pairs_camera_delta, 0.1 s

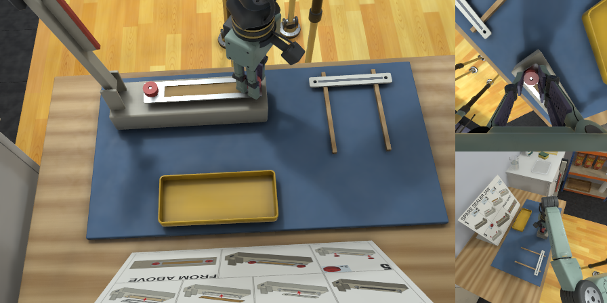R 47 -130 799, 6 41 91, -55 77 -31, 26. Camera 1580, -6 -41 -91

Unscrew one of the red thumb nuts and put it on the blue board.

position x=+0 y=+0 z=+0 rotation rx=-1.5 ry=-9.6 rz=-21.8 grip=-6
